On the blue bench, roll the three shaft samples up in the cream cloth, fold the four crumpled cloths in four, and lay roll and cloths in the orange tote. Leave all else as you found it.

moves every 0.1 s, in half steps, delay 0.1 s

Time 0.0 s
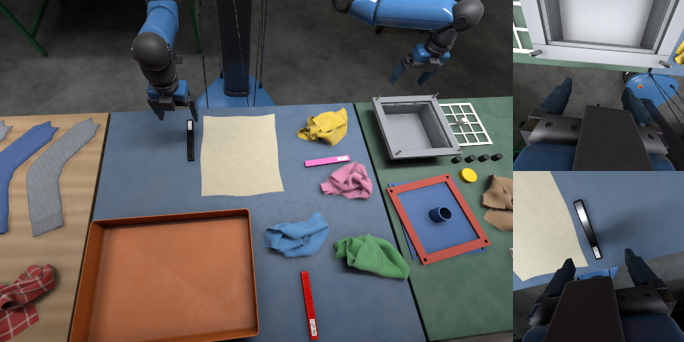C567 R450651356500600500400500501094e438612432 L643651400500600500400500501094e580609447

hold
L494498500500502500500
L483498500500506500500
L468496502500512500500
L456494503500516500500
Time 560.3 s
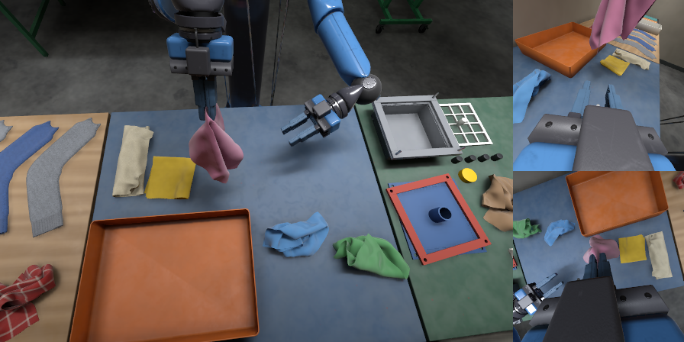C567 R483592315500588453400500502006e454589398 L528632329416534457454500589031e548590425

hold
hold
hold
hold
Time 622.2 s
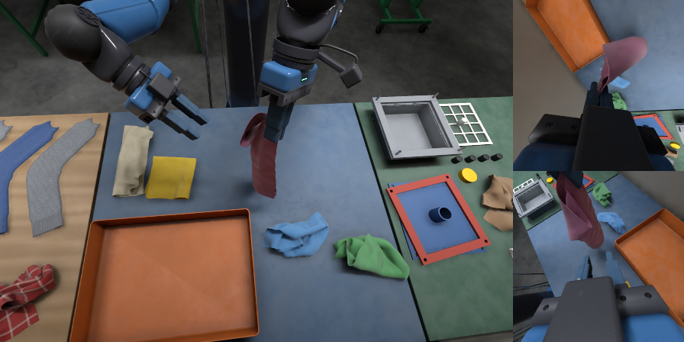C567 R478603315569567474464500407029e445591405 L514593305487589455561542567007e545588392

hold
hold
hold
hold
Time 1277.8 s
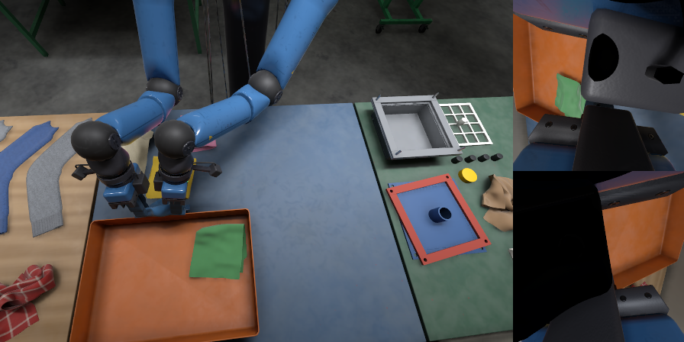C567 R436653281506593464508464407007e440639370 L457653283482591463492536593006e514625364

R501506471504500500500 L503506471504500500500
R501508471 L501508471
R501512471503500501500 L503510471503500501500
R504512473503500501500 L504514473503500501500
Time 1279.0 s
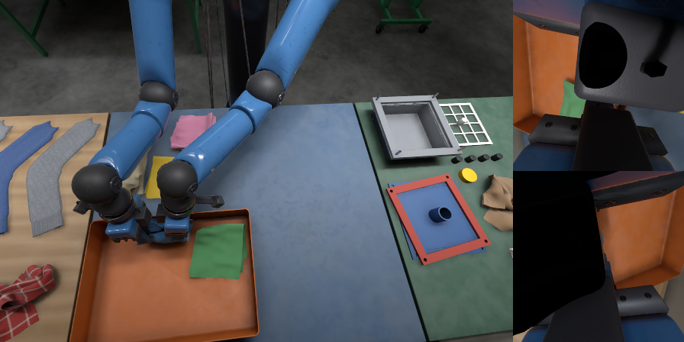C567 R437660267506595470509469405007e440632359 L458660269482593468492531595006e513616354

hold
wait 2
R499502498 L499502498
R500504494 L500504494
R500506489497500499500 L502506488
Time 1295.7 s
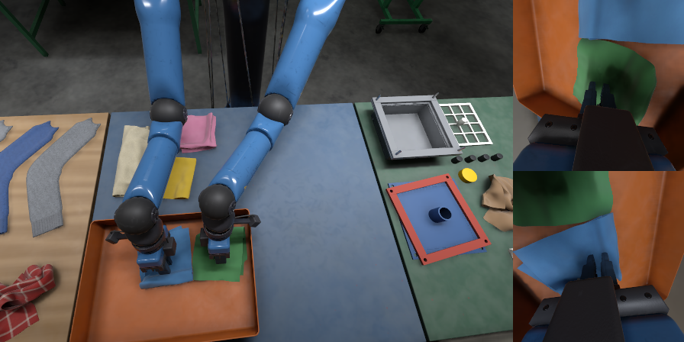C567 R449672248504590457508457410013e446639350 L486672254498589455492545589013e522633350

R503502480496500500500 L501502480493500499500
R501502482 L503502480493500499500
R501502482496500500500 L501502482494500500500
R501502482 L502502484496500500500
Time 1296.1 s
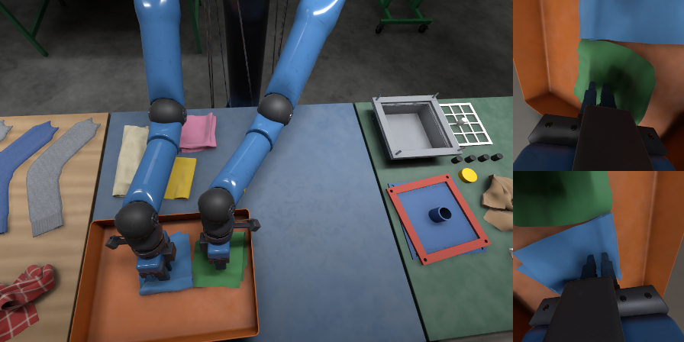C567 R449672244504589455508455411013e446638348 L486672250499587451493549587013e522632350

R502502484497500499500 L502502484496500500500
R501502487497500499500 L501502487
L501502493
hold
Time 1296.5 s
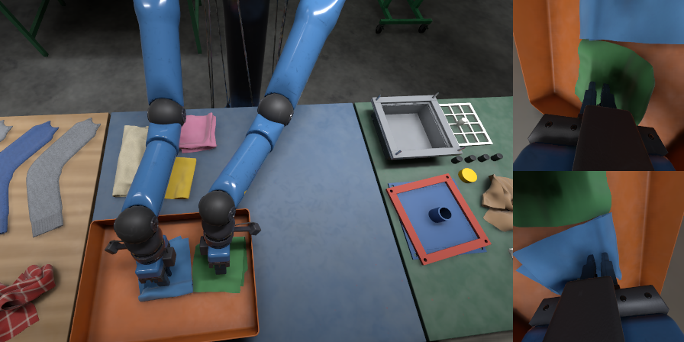C567 R450672241504588453508453412013e446636347 L486672248499586449493551586013e522631349

hold
R500502496498500501500 L502502495498500501500
R501502491 L503502490496500500500
R501502487498500501500 L503502486496500500500
R501502482496500500500 L501502482496498500500
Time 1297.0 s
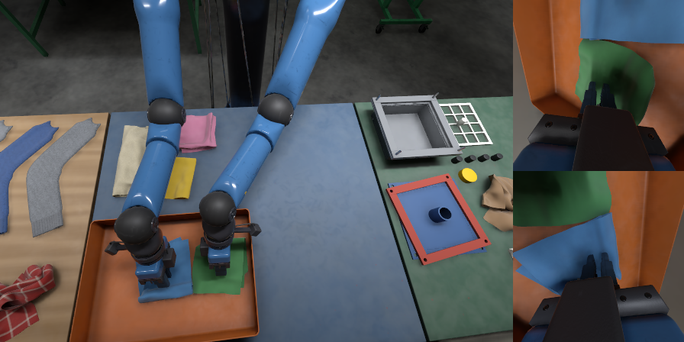C567 R450672240504588452508452413013e446636347 L486672247499585447493552585013e522631349

R502502478496500500500 L502502478494498500500
R502502473496500500500 L503502475491500499500
R504502473493500499500 L504502473491500499500
R504500473493500499500 L502502473491500499500
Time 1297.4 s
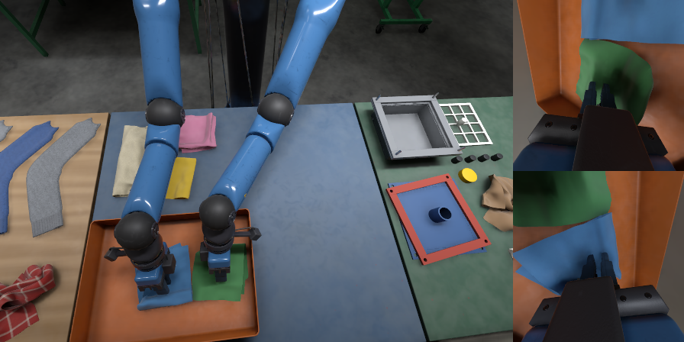C567 R450672236504586450508449414013e446633344 L486671243500583444493556582013e521629347

R502500473494500500500 L502502473491500499500
R502502473494500500500 L502502473493500499500
R502500473493500499500 L503502475493500499500
R502500473493500499500 L503502475491500499500
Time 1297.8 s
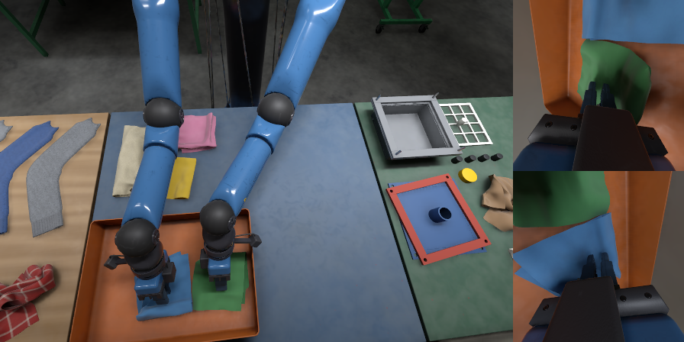C567 R451672230504584445508445417013e447630342 L487671237500579439493561579013e521626345

R501502471 L502502473492500501500
R501502471496500500500 L503502475492500501500
R504502477494500500500 L504502477493500499500
R501502482496500500500 L503502480493500499500
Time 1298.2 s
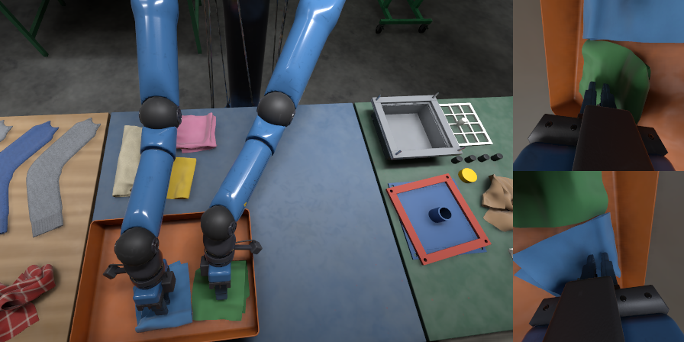C567 R451672224505581442507442419013e447625338 L487671232500575434493566575012e521623343

R501502487497500499500 L502502484
R500502489 L502502488
R501502493498500501500 L501502493498500501500
hold
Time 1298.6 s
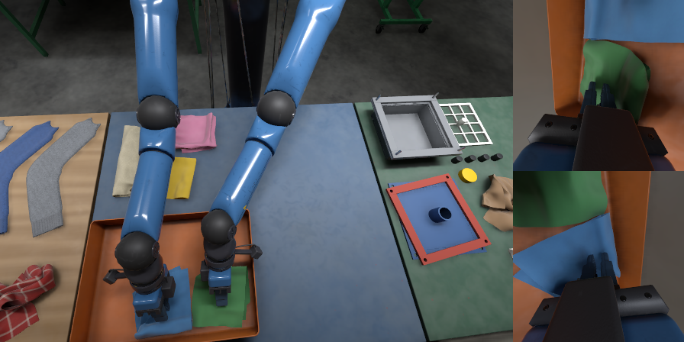C567 R451672221505580440507440420013e447622336 L488671229501573432494568573012e520620341

L500502500
hold
R500500500
R500492500e500492500 L500492500e500492500
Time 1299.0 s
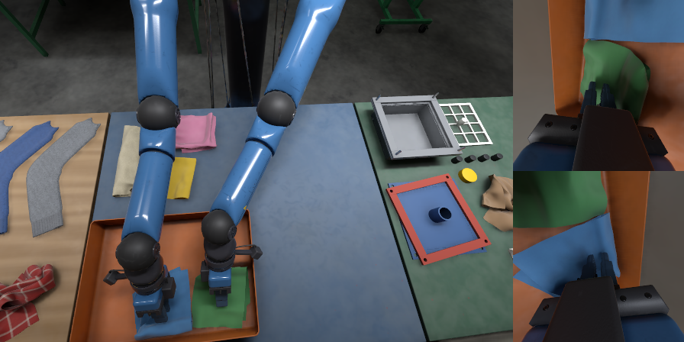C567 R451671221505579439507439421013e447623336 L488671229501572431494569572012e520620341

R499476498e500474500 L500476500e500474500
R500458500e500460500 L500458500e500460500
R501448502e500456500 L500448500e500456500
R501446502e500458500 L501448502e500458500
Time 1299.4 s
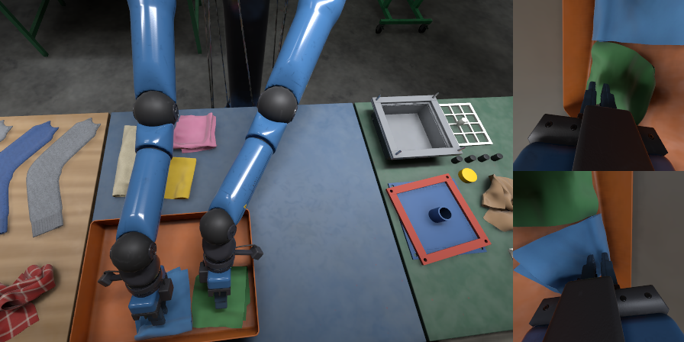C567 R451665221505580440507439421013e447618336 L488665228501572431493569572013e520616341

R500452500e500458500 L501452502e500460500
R500466500e500458500 L500466500e500458500
R500486500e500472500 L500484500e499470498
R500496500
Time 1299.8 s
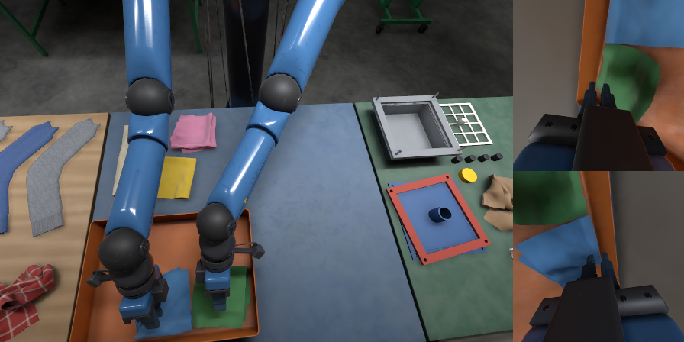C567 R451656221505579440507439421013e447608336 L488656229501572431493569572013e521607342

hold
hold
hold
L500498500
R500490500e500492500 L500490500e499490498
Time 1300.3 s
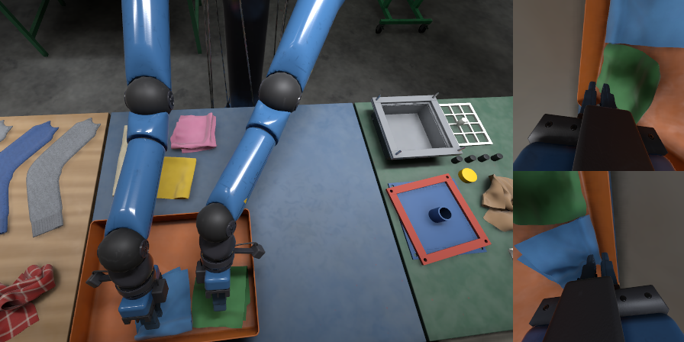C567 R451656221505580440507439421013e447607336 L488656229501573431493569572013e521605342

R500476500e500476500 L500476500e500476500
R500460500e500464500 L500460500e500462500
R501456502e500460500 L501456502e500460500
R499462503e500462500 L501462502e500460500
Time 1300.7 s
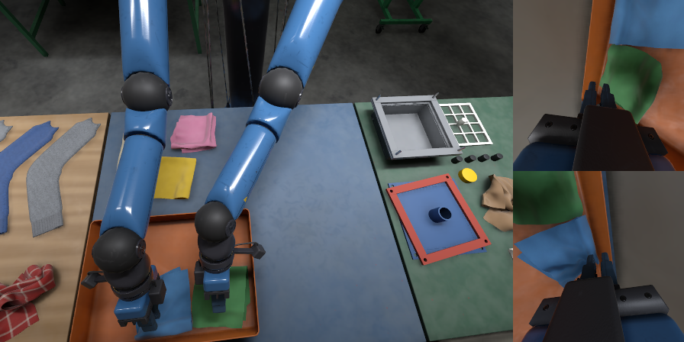C567 R451652221505579439507439421013e447603336 L488651228501572431493569572013e520601341

R501478502e500474500 L501478502e500474500
R500494500
hold
hold
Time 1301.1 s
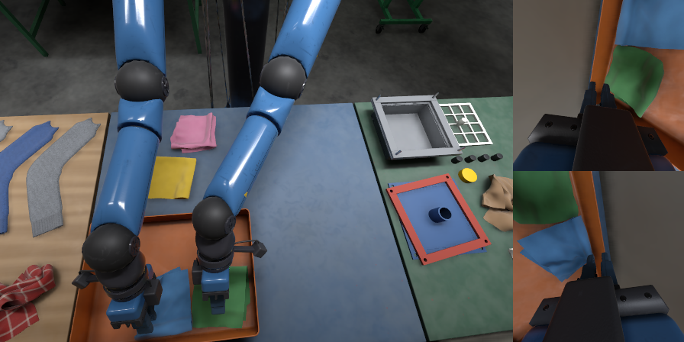C567 R451646221505579440507439421013e447597336 L488646229501572431493569572013e521595341

hold
hold
R498498512502500499500 L496498510503502501503
R494500524504500499504 L491500521504502500505
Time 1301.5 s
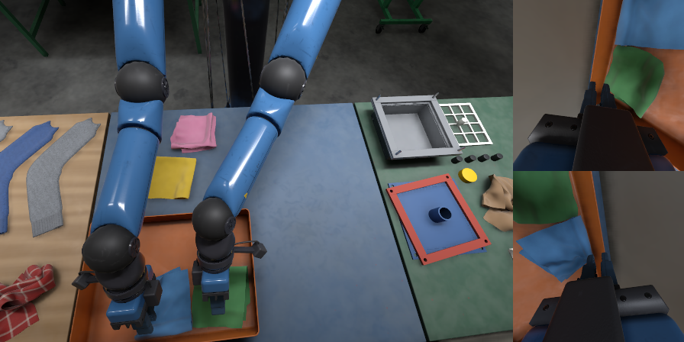C567 R451646221505580440507439421013e447597336 L488646229501573431493569572013e521595341

R491502538506500498500 L487502531509500501500
R491500547508500499508 L480500540512502502509
R487500559510500498500 L473502552513502501500
R484500569512498497504 L473502561516502502504
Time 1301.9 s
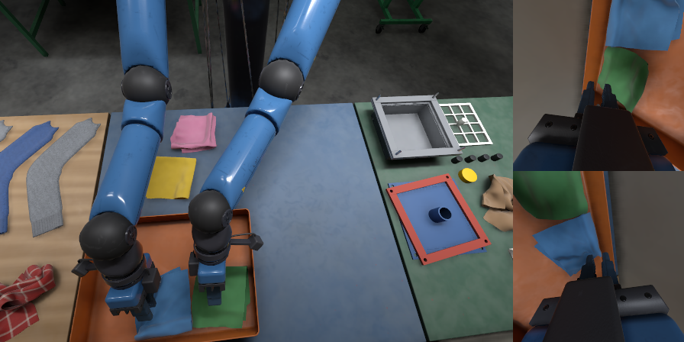C567 R450647228506582443506443418021e446605342 L485646235499577436494564576022e520600345

R483502576512498497500 L471502563516502502500
R483502576512500497505 L470504564516502502504
R485504575514500497500 L470502564519502503500
R484502573514500497504 L471502563519504503505
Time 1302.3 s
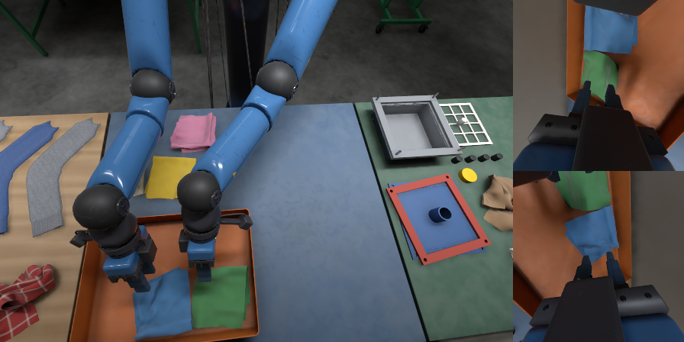C567 R446647244508586450506449414030e444615351 L479647248497583445494555583030e519606350

R484502573512500497500 L471504563518504501500
R485502575512498497504 L470504564518502501504
R482506574514500497500 L468504566516502502500
R480510573514502497504 L467508567514504503504
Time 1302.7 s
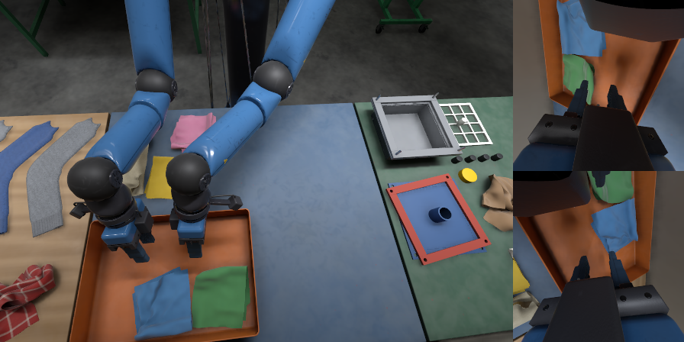C567 R443647260510590458505457410038e442623360 L472648262494590457495543590039e517609355

R481512572514502497500 L466512565514504503500
R481514572514502499505 L467514567514504503505
R481514570514504499500 L465512568514506503500
R481514570516504498503 L465512568514506503503
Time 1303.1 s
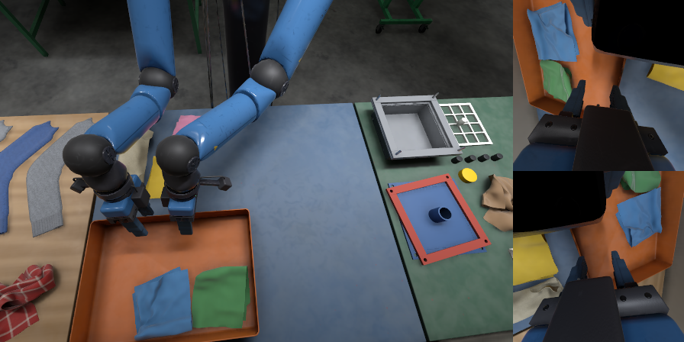C567 R439650276511594466503466406047e440628368 L465650277491594466497533594048e515613360

R483520569516504498500 L468518565514504503500
R485528564518504497503 L473528561516504502503
R486542557521504498500 L480542553522504502500
R490552551523504499500 L484552547524504501500
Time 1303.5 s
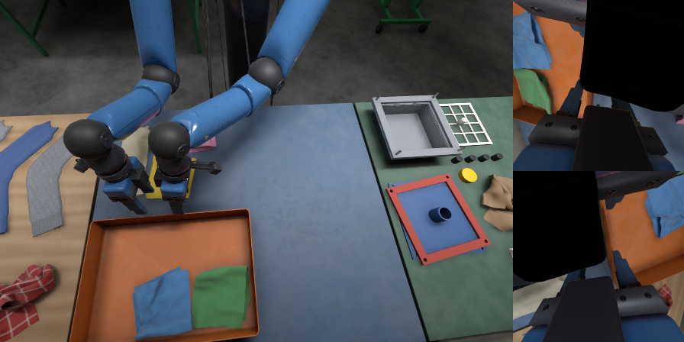C567 R435654291512597477500477403053e439632376 L458654291488597477500523597054e514616365

R493550542523502499500 L490550539522504500500
R494542535520502501503 L492542533520504501500
R496530527515502500500 L493528525515502500500
R497522520511502500500 L496520517511500500503
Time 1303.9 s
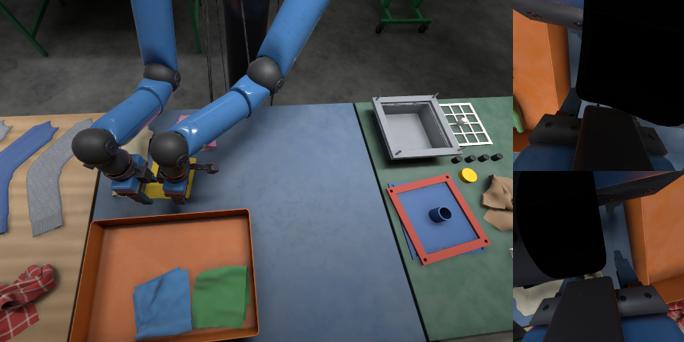C567 R433665301512599493497493400056e439633379 L455665300488599494503506600054e513616365

L497510510
R499502503
hold
hold
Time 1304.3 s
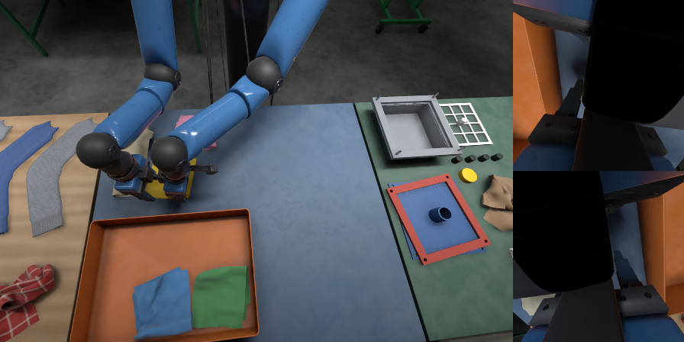C567 R433668303512599498496498400056e439634380 L454668303488599499503502600057e513615365

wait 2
R500502500 L500504500
R500508500503500501500 L500508500502502499500
R500512500504500500500 L500512500504502500500
R501514497506500500500 L500514500506500500500
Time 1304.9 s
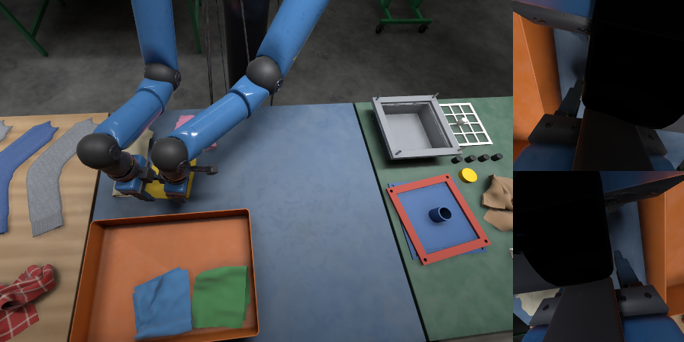C567 R433669303512599499497499400056e439633379 L454669303488599500504501600057e513614364

R501516497506500500500 L500516500506500500500
R500516500506500500500 L499514498504500500500
R500516500 L502516499504500500500
R500516500504500500500 L502514499506500500500
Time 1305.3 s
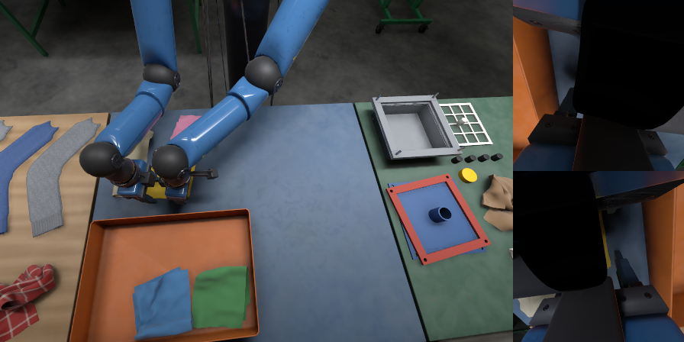C567 R433672303512599503496504400056e439633378 L454672302488599504504497600057e512613362

R500512500504500500500 L500512500
R500508500504500499500 L499508498503500501500
hold
L500504500
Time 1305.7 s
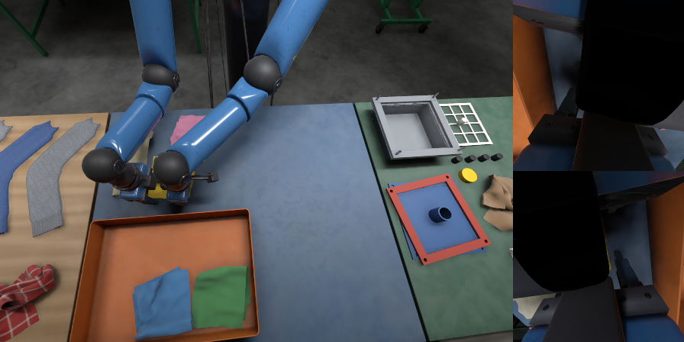C567 R433675303512599506497507400056e439632376 L454675302488599507504493600056e511611360

hold
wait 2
R500502500500500500494 L500504500502500499494
L501504502
R501504502500500500488 L501504504500500500488
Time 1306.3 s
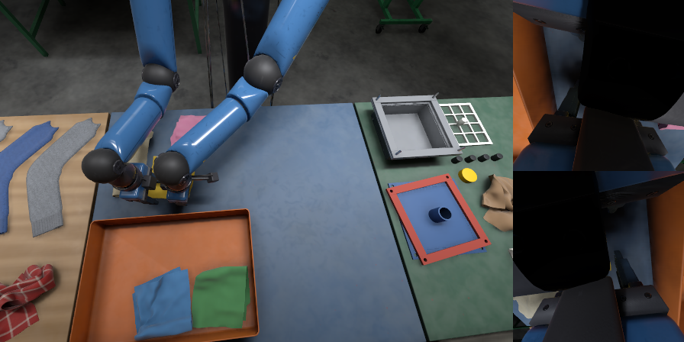C567 R433675303512599506497507400056e439632376 L454675302488599507503493600056e511610360

R500502504 L500504504
R500502506500500500482 L500504506502500499484
R500502504 L501502508
R500504504500500500490 L500502506502500499490
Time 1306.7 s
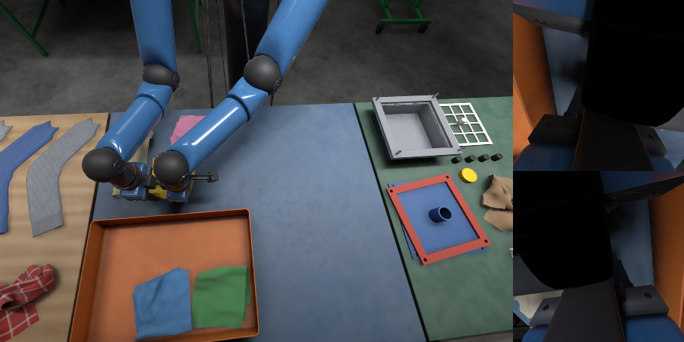C567 R433675304512599507497507400038e439632377 L454675303488599507503494600039e511611361

R500504504500500500490 L500502506500500500490
R500504504500500500503 L500502504500500500503
hold
hold
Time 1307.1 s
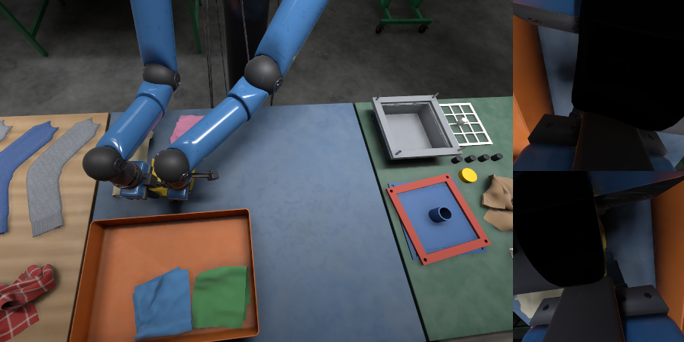C567 R433675304512599507497507400028e439633377 L454675304488599507503493600029e512612362

R501504502500500500497 L500502500500500500496
hold
R500504500
L499502498500500500493
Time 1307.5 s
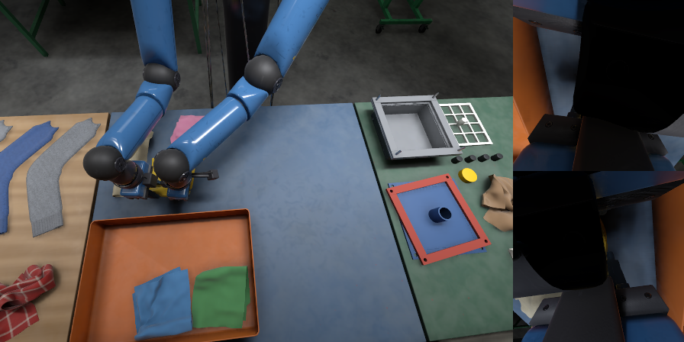C567 R433675305512599506497507400032e439633378 L454675304488599507503493600032e512612362

hold
hold
hold
hold
R500504500499500498495 L500502500500500500495
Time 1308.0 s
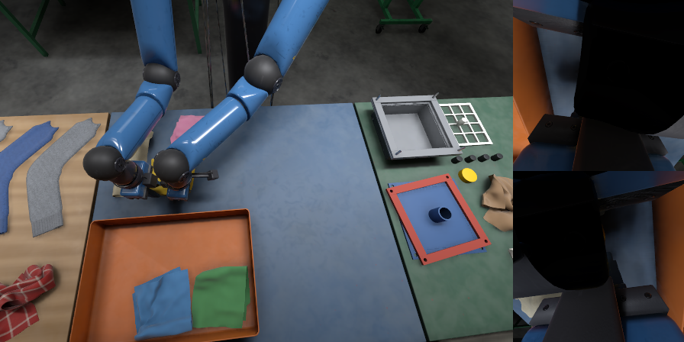C567 R433675305512599507497507400025e439633378 L454675304488599507503493600025e511612362

hold
hold
hold
R500504500500500500494 L501502497500500500495
R499504498
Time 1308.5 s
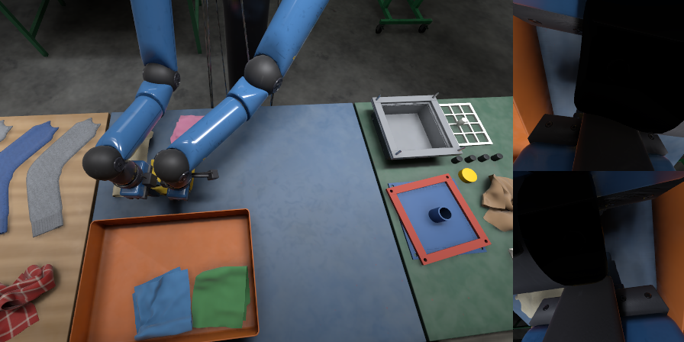C567 R433675305513599507497507400021e439633378 L454675304488599507503493600021e512612362

R499506498500500500496 L500504496500500500495
hold
L499502498
hold
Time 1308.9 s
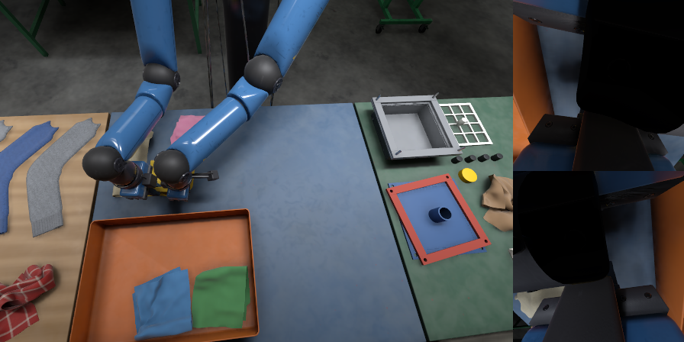C567 R433675304512599506497507400013e439633377 L454675304488599508503493600013e511612361

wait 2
R500504496496500500509
R499502492492500501519
R498502490491500499500
R499504487491500499527
